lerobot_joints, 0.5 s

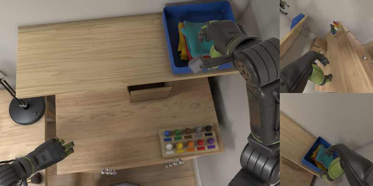R joints 106 49 -47 76 63 -107 20, 530 -379 503, 9 -1 -100, 99 -9 9, 60, tips 15 10 125, 24 85 126, 6 85 125, -10 40 66, -22 39 60. L joints 70 58 -77 126 73 -46 -12, 420 95 157, 29 -8 -95, -22 96 -15, 35, tips 15 -22 125, 24 -72 125, 6 -72 125, -10 -40 66, -21 -39 59. Torso joints 470. Base. Camera 284 -144 1044, 31 -8 -95, -22 -98 1
{"right_j1.pos": 105.5, "right_j2.pos": 48.6, "right_j3.pos": -47.1, "right_j4.pos": 75.7, "right_j5.pos": 63.2, "right_j6.pos": -107.2, "right_j7.pos": 19.9, "right_grip.pos": 63, "right_thumb_x.pos": 14.7, "right_thumb_y.pos": 9.5, "right_thumb_z.pos": 124.5, "right_index_x.pos": 24.0, "right_index_y.pos": 85.0, "right_index_z.pos": 125.6, "right_middle_x.pos": 5.9, "right_middle_y.pos": 84.7, "right_middle_z.pos": 125.2, "right_ring_x.pos": -9.9, "right_ring_y.pos": 39.9, "right_ring_z.pos": 66.2, "right_little_x.pos": -21.7, "right_little_y.pos": 38.8, "right_little_z.pos": 59.7, "left_j1.pos": 70.4, "left_j2.pos": 57.6, "left_j3.pos": -76.7, "left_j4.pos": 125.8, "left_j5.pos": 72.8, "left_j6.pos": -45.8, "left_j7.pos": -11.9, "left_grip.pos": 37, "left_thumb_x.pos": 15.0, "left_thumb_y.pos": -21.7, "left_thumb_z.pos": 124.6, "left_index_x.pos": 23.5, "left_index_y.pos": -72.0, "left_index_z.pos": 125.4, "left_middle_x.pos": 6.5, "left_middle_y.pos": -72.1, "left_middle_z.pos": 125.3, "left_ring_x.pos": -9.8, "left_ring_y.pos": -39.8, "left_ring_z.pos": 65.9, "left_little_x.pos": -21.1, "left_little_y.pos": -39.2, "left_little_z.pos": 59.2, "t1.pos": 469.5, "forward.pos": 0.0, "left.pos": 0.0, "turn_left.pos": 0.0}

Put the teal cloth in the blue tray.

{"right_j1.pos": 112.1, "right_j2.pos": 49.6, "right_j3.pos": -59.3, "right_j4.pos": 87.5, "right_j5.pos": 73.3, "right_j6.pos": -105.8, "right_j7.pos": 34.9, "right_grip.pos": 73, "right_thumb_x.pos": 14.8, "right_thumb_y.pos": 4.1, "right_thumb_z.pos": 124.3, "right_index_x.pos": 23.9, "right_index_y.pos": 89.1, "right_index_z.pos": 125.3, "right_middle_x.pos": 5.9, "right_middle_y.pos": 88.9, "right_middle_z.pos": 125.0, "right_ring_x.pos": -9.9, "right_ring_y.pos": 39.9, "right_ring_z.pos": 66.2, "right_little_x.pos": -21.5, "right_little_y.pos": 38.8, "right_little_z.pos": 59.7, "left_j1.pos": 70.5, "left_j2.pos": 57.6, "left_j3.pos": -76.7, "left_j4.pos": 125.8, "left_j5.pos": 72.9, "left_j6.pos": -45.9, "left_j7.pos": -11.9, "left_grip.pos": 37, "left_thumb_x.pos": 15.0, "left_thumb_y.pos": -22.5, "left_thumb_z.pos": 123.9, "left_index_x.pos": 23.6, "left_index_y.pos": -71.2, "left_index_z.pos": 126.0, "left_middle_x.pos": 6.5, "left_middle_y.pos": -72.1, "left_middle_z.pos": 125.3, "left_ring_x.pos": -9.9, "left_ring_y.pos": -40.2, "left_ring_z.pos": 65.8, "left_little_x.pos": -20.9, "left_little_y.pos": -39.1, "left_little_z.pos": 59.2, "t1.pos": 468.6, "forward.pos": 0.1, "left.pos": 0.0, "turn_left.pos": 0.0}
